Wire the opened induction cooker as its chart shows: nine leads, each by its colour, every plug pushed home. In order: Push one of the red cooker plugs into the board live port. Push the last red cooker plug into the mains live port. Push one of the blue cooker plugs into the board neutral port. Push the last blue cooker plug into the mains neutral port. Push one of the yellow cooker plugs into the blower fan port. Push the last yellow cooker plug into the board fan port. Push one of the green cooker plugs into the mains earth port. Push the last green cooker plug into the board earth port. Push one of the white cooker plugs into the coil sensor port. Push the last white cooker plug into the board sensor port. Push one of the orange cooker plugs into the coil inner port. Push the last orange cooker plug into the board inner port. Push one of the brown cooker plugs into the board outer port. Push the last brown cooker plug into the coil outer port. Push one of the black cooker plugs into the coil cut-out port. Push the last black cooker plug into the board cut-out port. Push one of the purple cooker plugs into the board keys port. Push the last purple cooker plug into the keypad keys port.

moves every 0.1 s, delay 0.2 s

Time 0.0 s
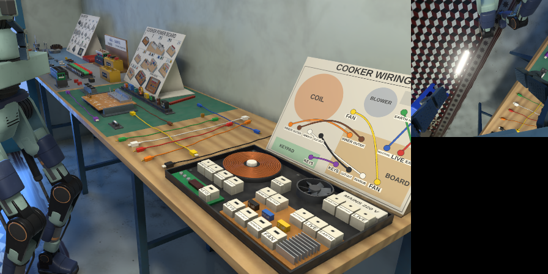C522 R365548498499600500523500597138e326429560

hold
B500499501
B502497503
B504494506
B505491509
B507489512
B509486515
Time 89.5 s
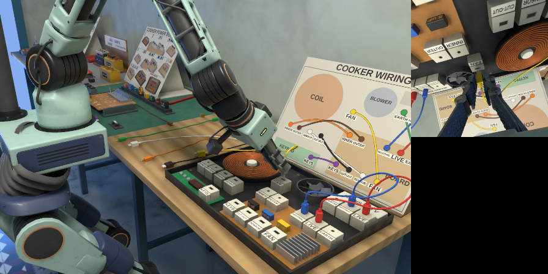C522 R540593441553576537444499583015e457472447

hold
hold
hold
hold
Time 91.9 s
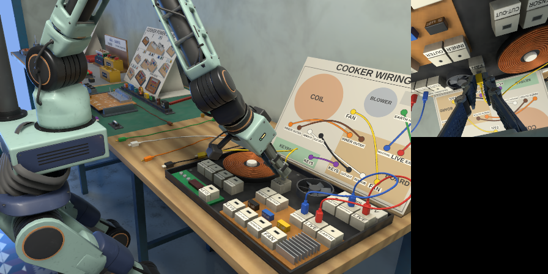C522 R541596441555576536445500583015e459473447

R500513500
R500511500
R501509500
R501505500
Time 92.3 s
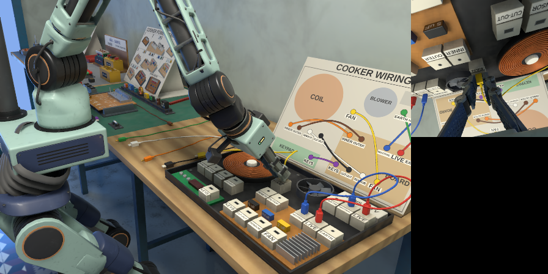C522 R540598441555575536445501583015e460474445

R501500500
hold
R500500500
hold
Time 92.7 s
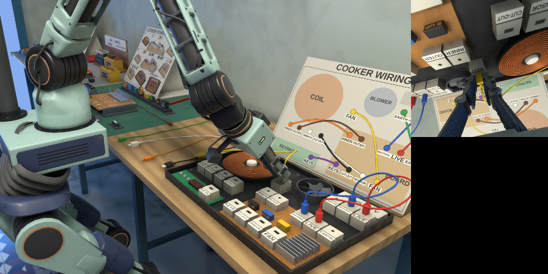C522 R541598441554576536445500583015e460474447

hold
R500500499500500500510
hold
hold
hold
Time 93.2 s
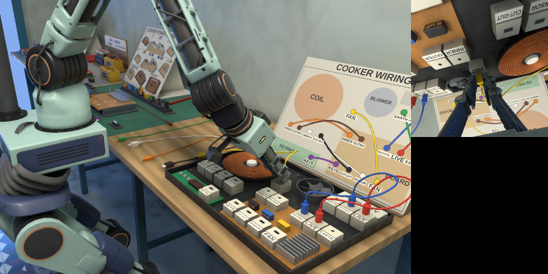C522 R541598441554576536445500583018e460474446

R497495499
R492488496500499501500
R487479492499496502500
R482472489498494503500
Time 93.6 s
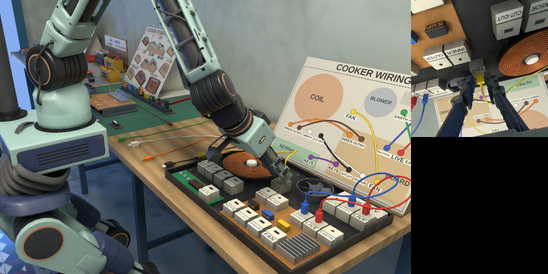C522 R540596440554576536445500583025e458472447

R478467491496492505500
R473465496493490509500
R472468504491491512500
R473473511489492513500
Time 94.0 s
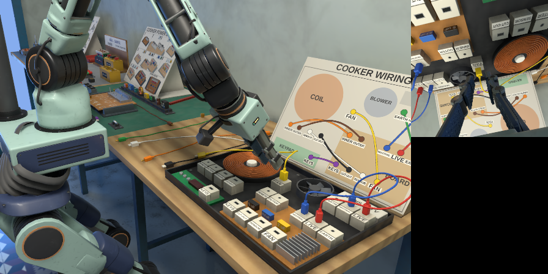C522 R531584436546581537437501578025e449465453

R476478516488494514500
R478482519488495514500
R480486522488496514500
R482490525487496514500
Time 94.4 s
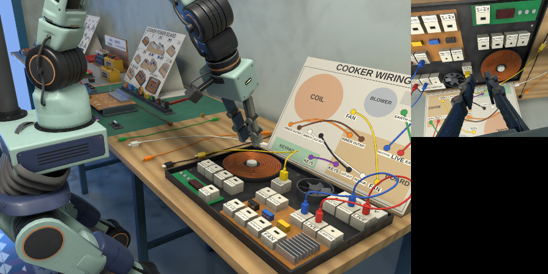C522 R520572441526593526429501570025e439458465

R484493528487497514500
R487497531487497514500
R489501532487497513500
R491505533486498513500
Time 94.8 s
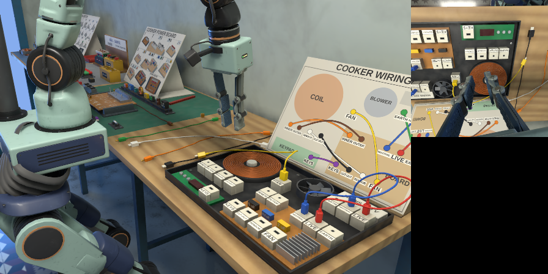C522 R512568451507599508426500567025e435456472

R492507533486498513500
R492509532486497512500
R492510532486497512500
R492511532486498512500
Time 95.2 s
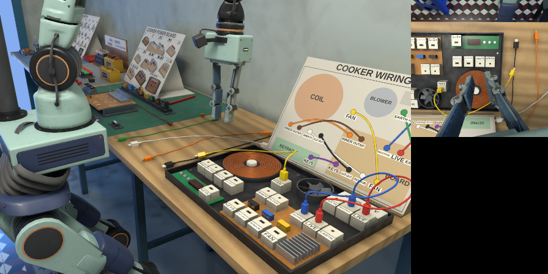C522 R508570465488598486423500564025e441459480

R493512532486498511500
R493513532486498511500
R492514532486497511500
R493516531486497511500
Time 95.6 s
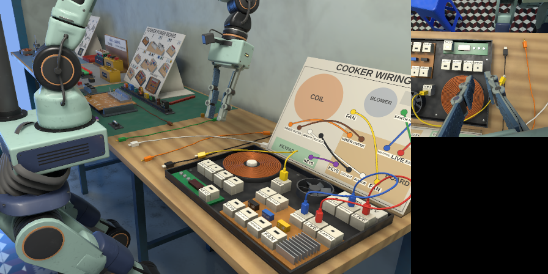C522 R505575479473590465421500561025e452466493

R492519530486498511500
R492523528486498510500
R493525523488498509500
R494526516491498506500
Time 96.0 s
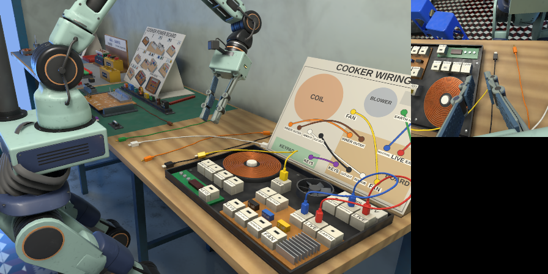C522 R502582492461574446419500558025e463479508

R496525509495499504500
R497519503
R499511500500500500500
hold
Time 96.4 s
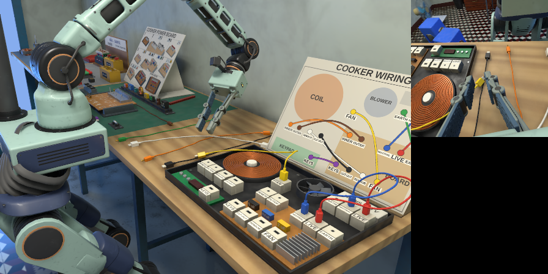C522 R499593498457564436417500556025e469490516

R500501500
hold
hold
R501500498501503501500
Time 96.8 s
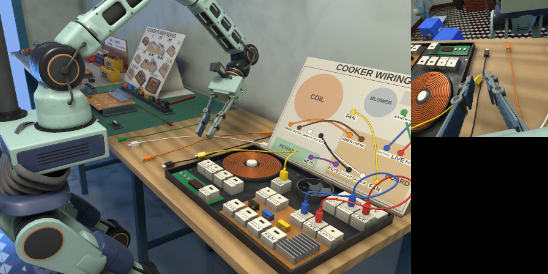C522 R499595498457564436417500556025e469491517

R501500495503507502500
R502500493505510503500
R502500493506511503500
R502501492507512503500
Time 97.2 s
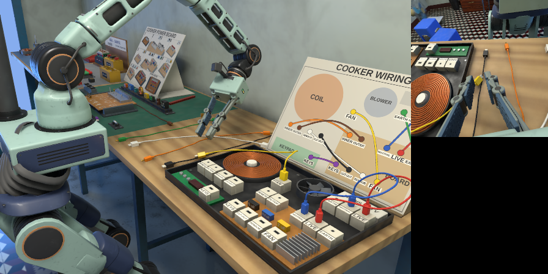C522 R499595497452565441421497562025e472491513

R502501491507513502500
R503500491507514502500
R502501492508514502500
R502501492508513502500
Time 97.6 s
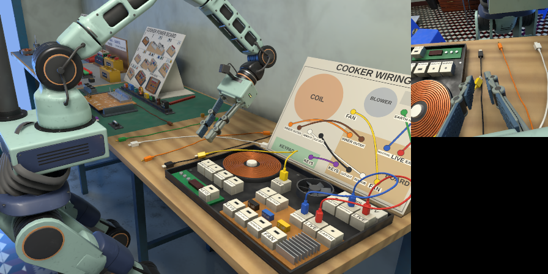C522 R500595493439568458434487574025e477492505

R502501492508513501500
R502502492507514501500
R502502492507514501500
R502503493507513500500
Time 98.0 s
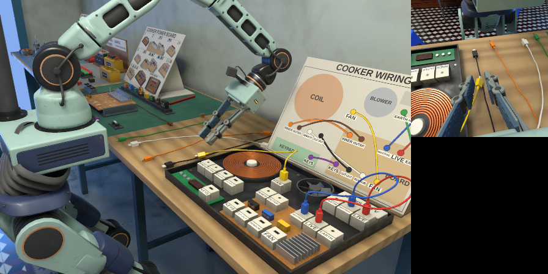C522 R501595490431570479451477584025e481492495

R501504494507512499500
R500504495506510500500
R500504496504508500500
R500506498503505500500
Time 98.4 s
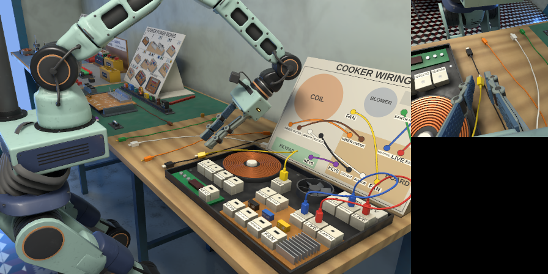C522 R502597487429571500468468589025e483492487

R499506499502503499500
R499504500
R499501500500501500500
hold
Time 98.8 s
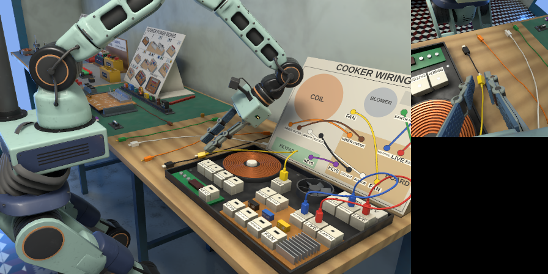C522 R502599486430571508474464590025e483493484

R500500500
hold
R499503501502500500500
R497507502503500501500
R496511502504500501500
